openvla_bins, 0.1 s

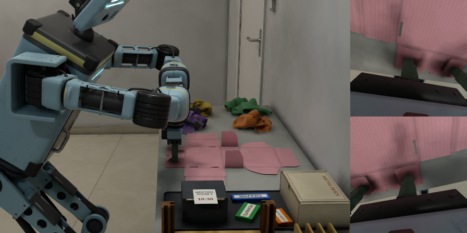R -1 148 1674, 0 95 30, -3 30 -95, 0. L 1 108 1798, 2 96 29, -3 29 -96, 0. Base. Camera 662, 0 -95 -30

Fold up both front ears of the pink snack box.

128 126 127 128 128 128 1 128 126 128 129 130 128 0 128 128 128
